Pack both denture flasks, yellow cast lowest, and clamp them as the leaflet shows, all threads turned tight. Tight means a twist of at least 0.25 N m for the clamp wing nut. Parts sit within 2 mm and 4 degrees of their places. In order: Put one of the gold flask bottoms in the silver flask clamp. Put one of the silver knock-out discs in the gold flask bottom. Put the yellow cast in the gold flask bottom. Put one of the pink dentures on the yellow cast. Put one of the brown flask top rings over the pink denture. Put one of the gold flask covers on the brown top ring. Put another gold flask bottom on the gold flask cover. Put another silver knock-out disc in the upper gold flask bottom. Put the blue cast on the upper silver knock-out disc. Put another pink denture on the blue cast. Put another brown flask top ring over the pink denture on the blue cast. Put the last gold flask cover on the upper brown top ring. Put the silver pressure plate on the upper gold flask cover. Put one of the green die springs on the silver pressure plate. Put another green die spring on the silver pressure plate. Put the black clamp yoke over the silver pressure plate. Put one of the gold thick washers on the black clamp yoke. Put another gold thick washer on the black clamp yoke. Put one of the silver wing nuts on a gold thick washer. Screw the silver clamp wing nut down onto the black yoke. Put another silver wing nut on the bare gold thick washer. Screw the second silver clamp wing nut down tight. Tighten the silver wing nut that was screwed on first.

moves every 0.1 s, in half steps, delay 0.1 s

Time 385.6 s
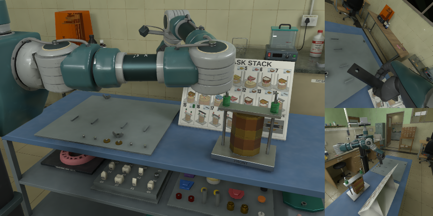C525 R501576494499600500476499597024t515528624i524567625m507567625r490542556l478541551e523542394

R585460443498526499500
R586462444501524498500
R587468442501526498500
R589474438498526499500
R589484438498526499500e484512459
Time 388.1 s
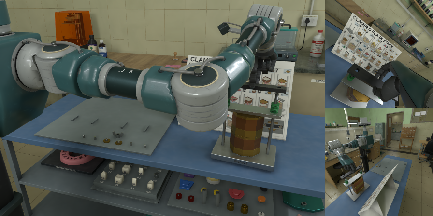C525 R567571451500600500541500591024t515528624i524567625m507567625r490542556l478541551e513547365

R494498495506500501500
R494498493513502502500
R495502491511502501500
R495502496
R496504500
R497504501
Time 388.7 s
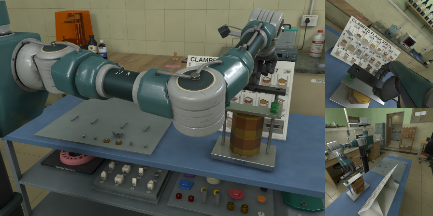C525 R567573450499600506541495591024t515528624i524566625m507567625r490542556l478541551e512548362

hold
hold
hold
R496498498
R496502498
R496504498
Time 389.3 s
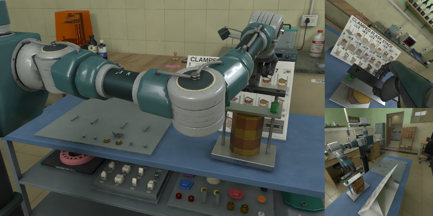C525 R567574450499600506541495591024t515528624i524566625m507567625r490542556l478541551e512548362

R496504498
hold
hold
hold
R496506498e498508499
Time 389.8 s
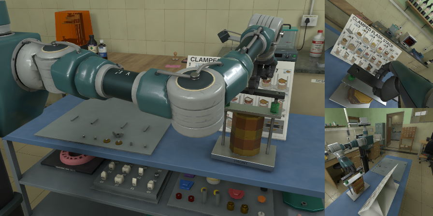C525 R567575450499600506541495591024t515528624i524567625m507567625r490542556l478541551e511548361

R496518500
R496522500
R496518498
R496512498t504527490r500501500
R496506498
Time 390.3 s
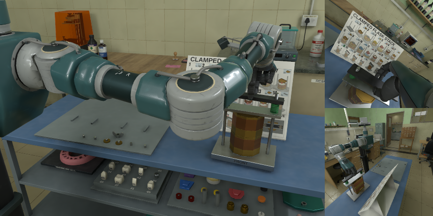C525 R567580450499600506541495591024t515528624i524567625m507567625r490542556l478541551e511549360

R496502500
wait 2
R496500498t503521494i498488497m499490497
Rt501507498i499496499m500497499
Rt500499500i500501500m500501500
Rt500499500i500501500m500501500
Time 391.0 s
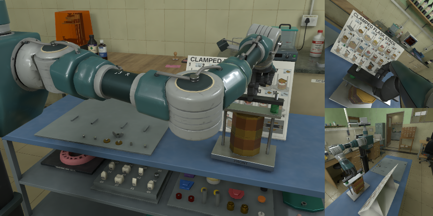C525 R567581450499600506541495591026t515527624i524567626m507568625r490543556l478541551e511549360

Rt500498500i500502500m500502500
Rt500498500i500502500m500502500
Rt500493500i500505500m500505500r500499501l500499501
Rt500492500i500508500m500508500r500498504
Ri500505500m500505500r500499503l500499504
Ri500503500r500499507l501499503
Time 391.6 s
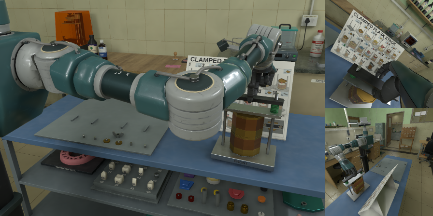C525 R567582450499600506541495591038t515520624i524573626m507574625r490542557l478541551e511549360

Rr500499505l501499506
Rr500499505
Rr500500502
Rr500500502l500500502
R497496501
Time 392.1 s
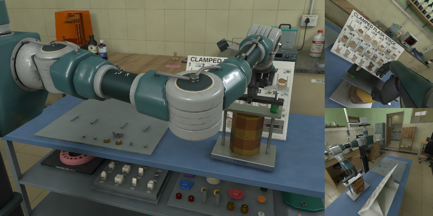C525 R567581450499600506541495591044t515517624i524576626m507576625r490540565l479539558e511549360

R497484501
R497470501498500499500
R497458501494500499500
R495454502489500499500
R496468500492500498500
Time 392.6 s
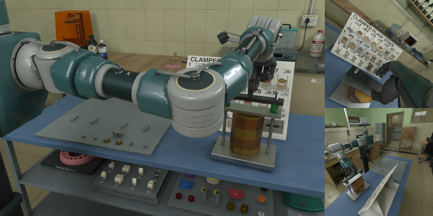C525 R567576450499600503541497591044t515517624i524576626m507576625r490540566l478539559e512548362

R497486501
R498496499498500499500
R498498499
hold
Ri500501500
Rt500493501i498509501m499490495
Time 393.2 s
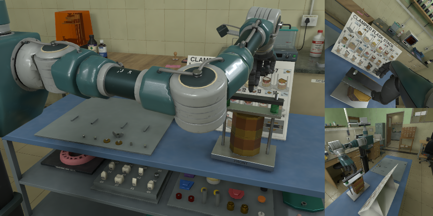C525 R567573450500600500541500591044t515517624i524576626m507576625r490540566l478539559e513547364

Rt500483501i495519501m498477480
Rt500477500i494522500m499470462
Rt500478498i494520497m500478458
Rt500485498i495511497m501490473
Rm501497489
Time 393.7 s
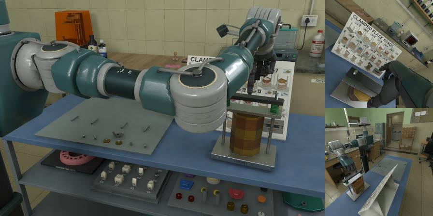C525 R567573450500600500541500591066t515493624i517602625m505544584r490540566l478539559e513547364

Rm501499494
Rm500500495
R491486500500496500500t500505501i500494501
R479464503500490500500t500511501i500489501
R459456507500480500500t500515501i500488501
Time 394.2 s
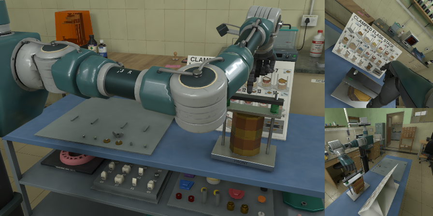C525 R566571450500600500540500592067t515490624i515601625m506543574r490540566l478539559e513547364

R439470511500470500500t500513497i500488495
R428488512500462500500t500512491i500487487
R423496512502458501500t501513483i501487483e497510496
R423500512502458501500i501490487
R423500512499460502500t501509490i501497494
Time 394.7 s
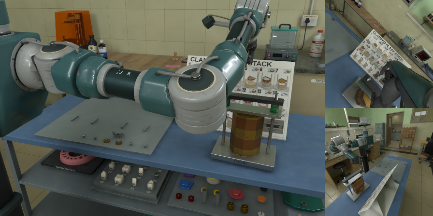C525 R551566453500600500512500599033t516513613i516579611m506544574r490540566l478539559e513548364

R423500512499460502500t500504496i501497498
R423498512499460502500t500504499i500498500
R423502512500460500500i501495499m500500499r500500499
R423508512500460500500t500501500i500499500m501500500r501500500
R423516512501460503500t500503499i500497499r500500499
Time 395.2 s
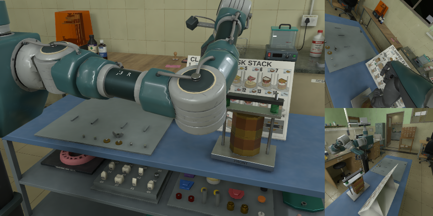C525 R532567457501600500477500597024t516519607i517573607m506544574r490540566l478539559e513548364

R423522512501460503500t501500500i499501501m500500501r500500501
R423532512500460500500t500499500e504504511
R423542512500460500500i500501501
R424550515500460500500t500499500
R423554512499460502500
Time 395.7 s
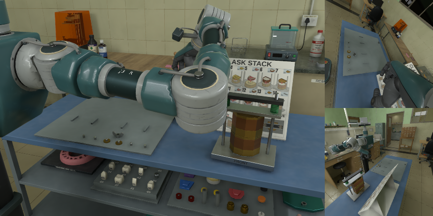C525 R513575460500600500445500584024t516519606i516574608m506544575r490540566l478539559e514549365

R423554512501460503500
R423554512502460501500
R423556512500460500500
R423556512500460500500
R423556512500460500500
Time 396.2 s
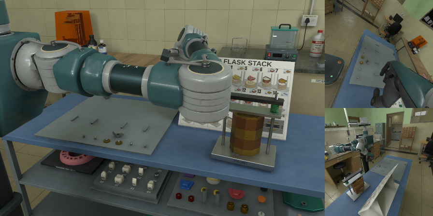C525 R495589463500600499420500559024t517519606i517574608m506544575r490540566l478539559e516547371

R423554512502460501500
R423554512502460501500
R423554512500460500500
R423556512500460500500
R423556512500460500500
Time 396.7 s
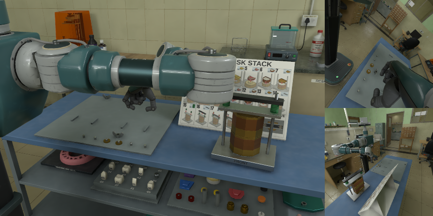C525 R476603467500600500404500528024t517519606i517574608m506544575r490540566l478539559e521545385

R424556511502460501500e512500587
R423556512502460501500e507502598
R431564510502464501500
R446576507500472500500
R465580503502482501500
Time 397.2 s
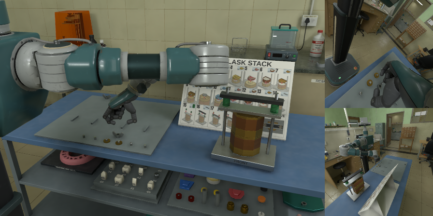C525 R458619470500600500400500495024t517519606i517574608m506544575r490540566l478539559e524546409

R484574501
R495554497502498501500
R499526497
hold
hold
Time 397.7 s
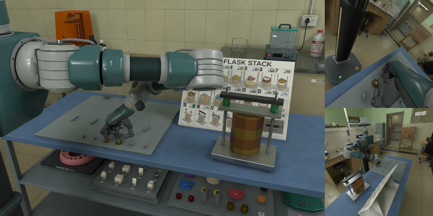C525 R455632471499600500401499489024t517519606i517574608m506544575r490540566l478539559e523551417

R497510501
R499522502
R500530500e499506506
R499526497e499502506
R497516496
hold
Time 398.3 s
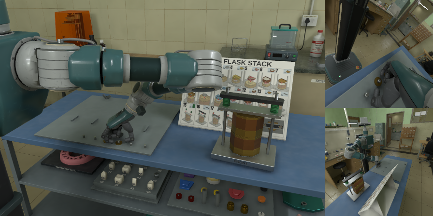C525 R456637471499600500401499489024t517519606i517573607m506544575r490540566l478539559e523553419

R498506499
Rt500501500i500502501
Ri499502501
hold
R499502497t499500501
Ri499502502
R498502499
hold
Ri499502502
hold
Rt500503500i500499501
Rt501505500i501496501
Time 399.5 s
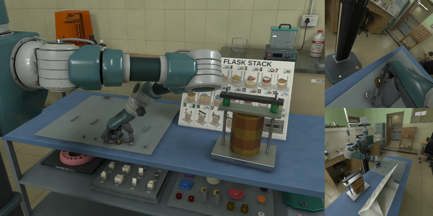C525 R456637471499600500401499489023t516520606i516573607m506544575r490540566l478539559e523553419

hold
R498504499501500498500i501495500
Rt500502500i500495500
R499502497
Rt500502500i500496501
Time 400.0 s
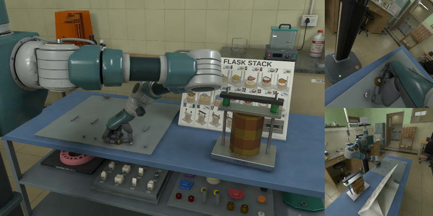C525 R456637471499600501401500489015t517525606i517567607m506544575r490540566l478539559e523553420

Rt500502500i500496501
Rt501503500
Rt501503501i501496501
Rt501504500i500500501
Rt500501499i500499499m500500499r500500499
Rt500502498i500497498m500500497r500500497l501500498
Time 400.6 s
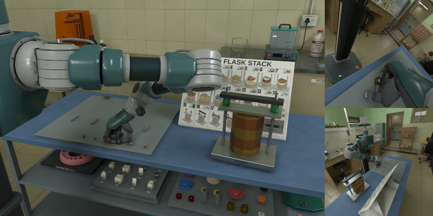C525 R456637471499600501401499489010t518529607i518564608m506543574r490540566l478539559e523553419

hold
Rt500503499i501496499m500500497r500500497l501500497
Rm500500497r500500497
Rm500500497r500500497l500500498
Rm500500497r500500497l500500498
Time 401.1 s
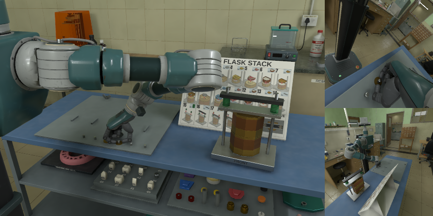C525 R456637471499600501401500489010t518529606i518564607m506544570r490540562l479539556e523553419

hold
Rm500500497r500501497l500501498
Rt500505498i501492498r500501498
Rt500507497i501491497m500501498
Rt500508497i501490497r499501499l500501499
Ri502490496
Rt501509496i502489495m500500499r500501499
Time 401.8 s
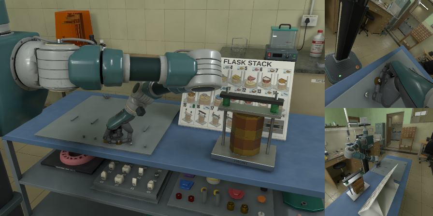C525 R456637471499600501401500489010t517529606i518564607m506544565r490541558l478541553e523553419

hold
Rt501511495i502488494r500501499
R497502496
R497500496t501512495i502487494m500501499r500501499l500500499
hold
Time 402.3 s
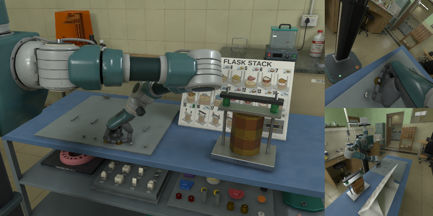C525 R456637471499600501401500489010t518529606i518564608m506544565r490542557l478541552e523553419

hold
hold
R498498499
R498496499
R498492499
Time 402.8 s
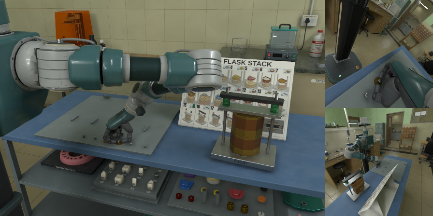C525 R456637471500600501401500489010t518529607i518564608m506545564r490543557l478541552e523552419

R499490497
R499490497
hold
hold
hold
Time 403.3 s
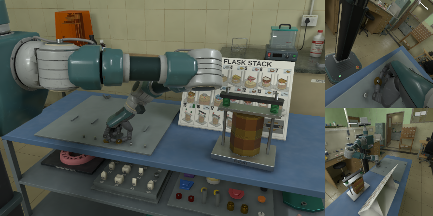C525 R456635471500600501401500489010t518529607i518564608m506545564r490543557l478541552e523552419

R498488499
R498474499
R496456498
R499442497
R511420496498506499500
R527404495498514499500
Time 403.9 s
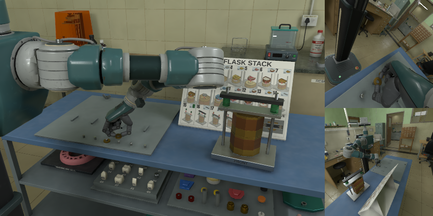C525 R456628471500600501401500489010t518529607i518563608m506545564r490543557l478541552e523550416

R552406489498526499500
R572420483500536500500
R585430480500540500500
R585434478500542500500
R586434481498542499500
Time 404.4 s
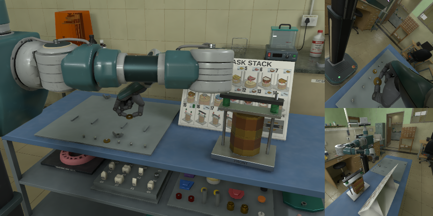C525 R470606468500600501401500513010t518529607i518563608m506545564r490543557l478541552e523545394

R586434481498542499500
R586434481498540499500
R585434480498540499500e477512441
R585432480498540499500e479516450
R586432483500542500500t500512493m500500499r499500499l500501499e483516461
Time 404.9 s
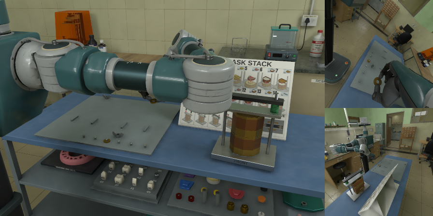C525 R492590463500600500412500547010t518529607i518563608m506545564r490543557l478541552e518546375

R586434483501542498500e485510466
R586436481498542499500e490510480
R585438480498540499500e493506486
R586444483498540499500
R584456482499540497500
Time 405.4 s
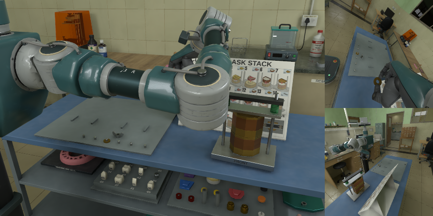C525 R515574458499600500434499575010t518529607i518563608m506545563r489543556l478542551e515549368

R586466483501542498500
R585480480501542498500
R585490480498542499500
R585498480498540499500
R586500481499540497500
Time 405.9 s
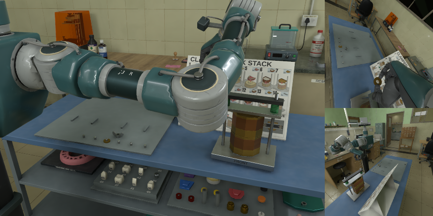C525 R537566454499600500465500594010t518529607i518563608m506545563r489543556l478542551e514548366

R586500481499542497500e499506502
R584498482501542498500
R584498482501540498500
R584500482499540497500
R586498483499542497500
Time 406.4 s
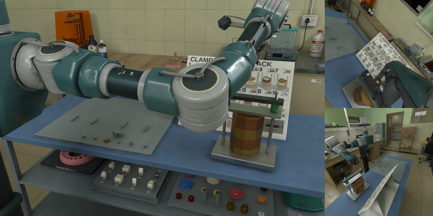C525 R559566449499600500500500600010t518529607i518563608m506545563r489543556l478542551e514548367

R584500482498542499500
R584508482502540501500
R578522484503538504500
R554540488505526509500
R528552493507514512500
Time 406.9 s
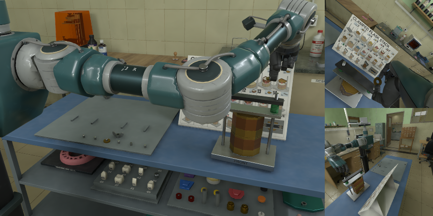C525 R581568444497600501534500594010t518529607i518563608m506545563r489543556l478542551e517546371

R508538497
R499514497503502504500
hold
hold
hold
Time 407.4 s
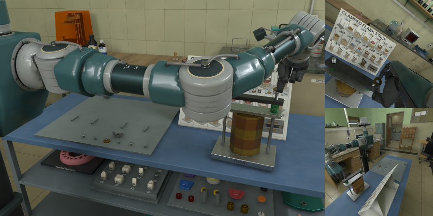C525 R585576443491599505540499591010t518529607i518563608m506545563r489543556l478542551e517546371

R496504498
R497510496499500502500
R495512496t499512493
R496510498499500502500
R496510498
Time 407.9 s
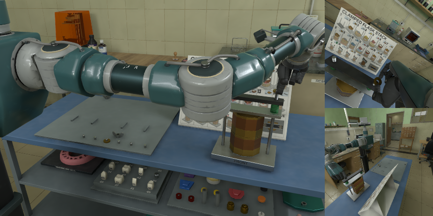C525 R585577443490599505540500591010t518529607i518563608m506545563r489543556l478542551e517546371

R496508498
R496506498
hold
hold
hold
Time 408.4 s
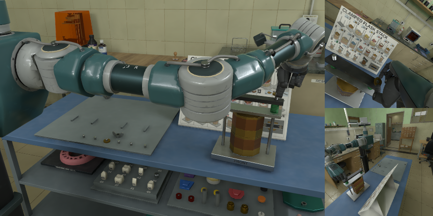C525 R585580443490599504540500592010t517529607i518564608m506545563r489543556l478542551e517546371

R496508498
R496518498
R496520498
R497514501
hold
hold
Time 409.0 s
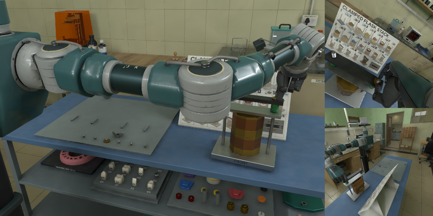C525 R585583443490599504540500592010t517529607i518564608m506545563r489543556l478542551e516546370

R496500498
hold
hold
hold
Rt500509496i502490495
Rt500503499i501496499
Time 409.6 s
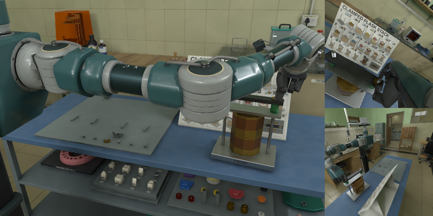C525 R585583443490599505540500592010t517529607i518564608m506545563r489543556l478542551e516546370

Rt500499500i500501500
Rt500498500
Rt500497500i500503500
Rt500497500i500503500
Rt499495500i499507500m500499502r500499501l500499501
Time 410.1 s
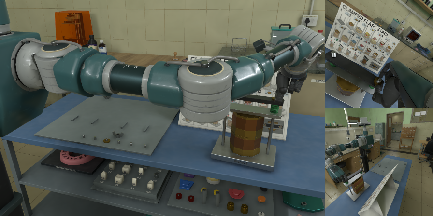C525 R585584443490599504540500591013t517528607i518565608m506545563r489543556l478542551e516546370

Rt500493501i499508500m500499505r500499502l501497503
Rt500495500m500500506r500498506l501497504
Ri499503499m500500506r500499504l501499505
Rm500500506r501498504l501500504
Rm500499505r501498503l501500502
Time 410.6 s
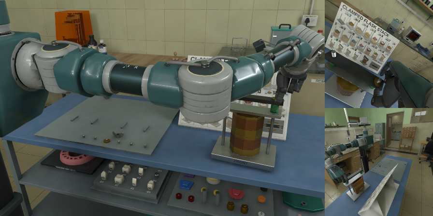C525 R585584443490599504540500592024t516520607i517574608m506545569r490541560l478539555e516546370

Rr500499503l500500502
Rr500500502l500500502
R496496500m500500501r500500502
R496484500r500500502l501500502
R496468500498500495500
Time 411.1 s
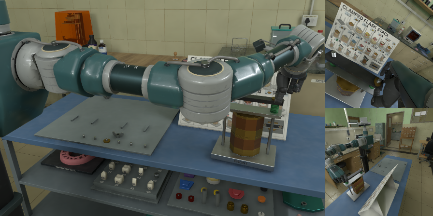C525 R585583443490599504540500592023t517520607i516574607m506544574r490539565l478539559e516546370

R496456500495500487500r500501501
R494454499492500481500
R494468499493500486500
R496486500
hold
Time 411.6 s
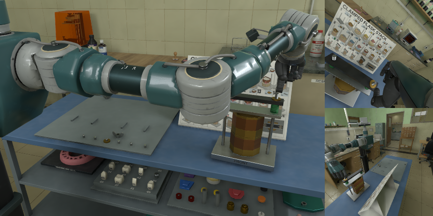C525 R584575443500600500541500591023t517520607i516574607m506544574r490540566l479539560e516546369

hold
hold
R486468502501494498500e504504511
R471444506501488498500e506504512
R443448513500478500500
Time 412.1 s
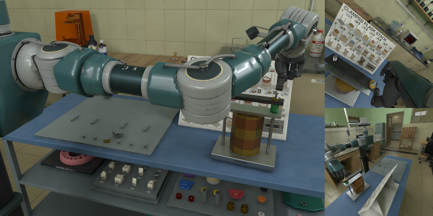C525 R584571443500600500538499592023t517520607i516574607m506544574r490540566l479539560e516546370

R417474516500468500500
R405490519500460500500
R402496520500458500500
R402500520499458502500
R402500520499458502500
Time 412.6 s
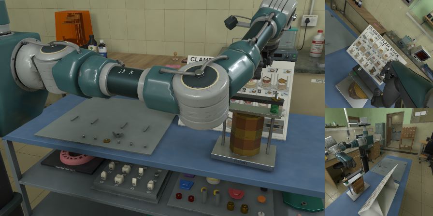C525 R563566448501600500510500600023t517520607i516574607m506544574r490540566l479539560e514547367

R402500520501458503500e494512493
R402500520501460503500
R401498522501460503500
R401500522500458500500
R401506522500458500500
